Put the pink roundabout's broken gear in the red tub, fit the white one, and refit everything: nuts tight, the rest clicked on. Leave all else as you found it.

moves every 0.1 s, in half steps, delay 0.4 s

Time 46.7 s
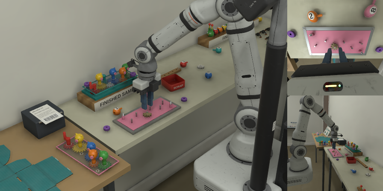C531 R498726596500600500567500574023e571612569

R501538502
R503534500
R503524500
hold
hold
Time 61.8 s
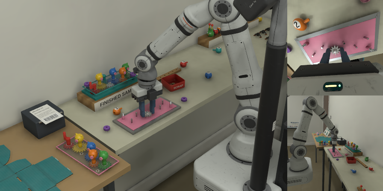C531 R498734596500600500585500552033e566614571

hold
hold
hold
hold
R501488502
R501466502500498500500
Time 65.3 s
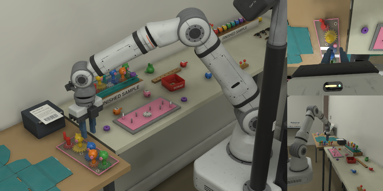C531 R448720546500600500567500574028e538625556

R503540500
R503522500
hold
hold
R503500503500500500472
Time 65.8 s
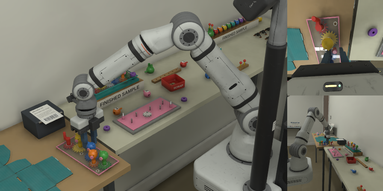C531 R448733546500600500567500574028e534628555

hold
hold
R501502502
hold
hold
hold
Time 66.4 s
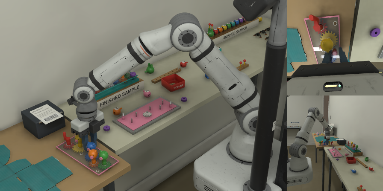C531 R448735546500600500567500574024e533629555

hold
R501484502
R501466502
R503450503500496500500
R503444503500490500500
R503432503500480500500
R504418505498470501500
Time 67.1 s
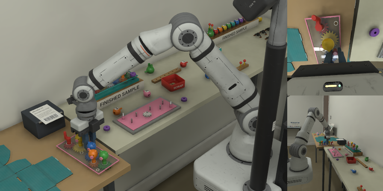C531 R448734546500600500567500574017e533629555

R515416518498464501500
R527430532500462500500
R537454545500462500500
R543476555500462500500
R551488567500462500500
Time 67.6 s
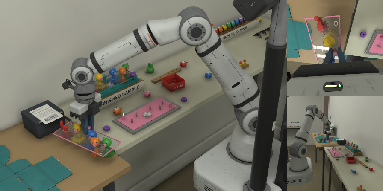C531 R448715547500600500553500585017e539625556

R556490573500462500500
R558490576500462500500
R559490578502464499500
R561492577502464499500
R561492577500462500500
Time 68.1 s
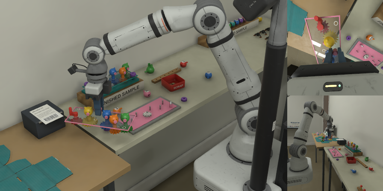C531 R458706560500600500521500598017e550619560

R559490578500462500500
R559490578502462499500
R557492572502462499500
R553496567500462500500
R540500555500462500500
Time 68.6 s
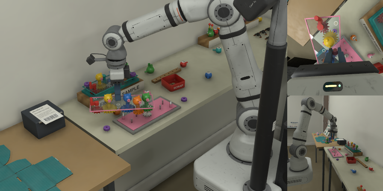C531 R472704578500600500491500600017e563614565

R533510543502462499500
R532534541502462499500
R534558544500464500500
R525564534500470500500
R513554515500478500500
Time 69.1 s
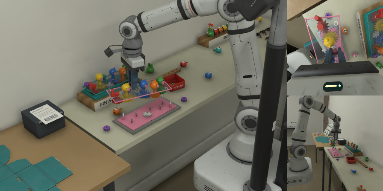C531 R485702595499600499457500591017e571612567

R504530505500486500500
hold
hold
R503500500
hold
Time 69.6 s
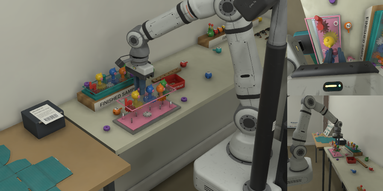C531 R491715603499600500432500574017e570613570

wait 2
R501512502
R501522502
R501528502
R503526503
R503526503
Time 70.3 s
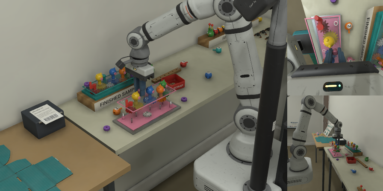C531 R491715603499600500432500573017e569613571

R501526502
R501528502
R501526502
R504516502
hold
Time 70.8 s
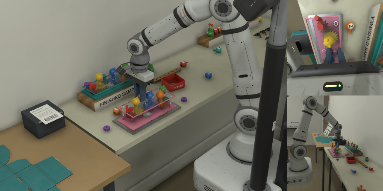C531 R491722603499600500432500573017e567614572

hold
hold
R501502502
R501506502
R501510502
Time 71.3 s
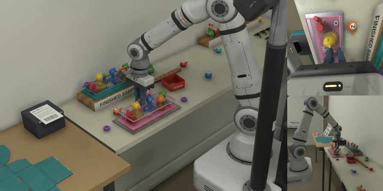C531 R491726603499600500431500573017e564614573

R503514503
R503514503
R503514503
R501514502
R501512502
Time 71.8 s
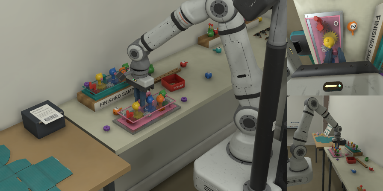C531 R491727603499600500432500573017e564615573

hold
hold
hold
R503502503500500500511
hold
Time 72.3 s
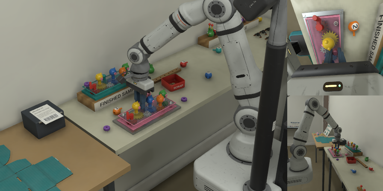C531 R491730603499600500432500573017e562615574

hold
hold
R501494502
R501476502
R501452502499498498500
R500428500499494498500
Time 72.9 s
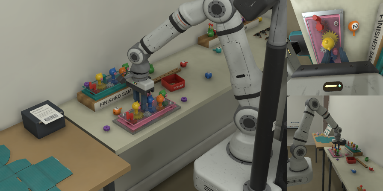C531 R491730603499600500432500573028e562615574

R496426485500490500497
R486442457500488500500
R474466434500486500500
R466486422499484498500
R471504431499486498500
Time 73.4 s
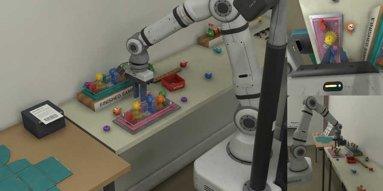C531 R491721603500600500430500572028e566614572

R481524456500490500500
R492530481498494501500
R499520496
hold
R503502503500500500500
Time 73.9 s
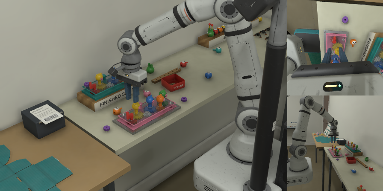C531 R484713586501600500421500562025e568613566

hold
hold
R501526502500506500500
R501550502500510500500
R500560503
R500550503498496501493
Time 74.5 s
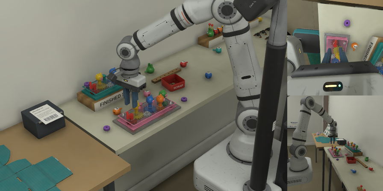C531 R483716584501600500420500560025e566613566

R503532503498462501500
R503512503500428500500
R503502503500408500500
R501500502500404500500
R501502502501402502500
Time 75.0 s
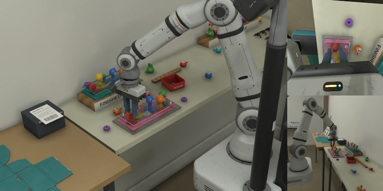C531 R483727584500600500420500561020e561615568

R501502502501402502500
R504502502500404500500
R503502503500416500500
R503502503500480500500
R503502503500552500500
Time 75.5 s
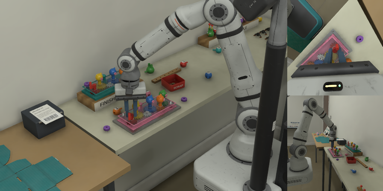C531 R483727584500600500400500491018e560615568

R501502502500590500500
R501502502500596500500
R501500502497596500500
R503500503497596500500
R503502503498598501500
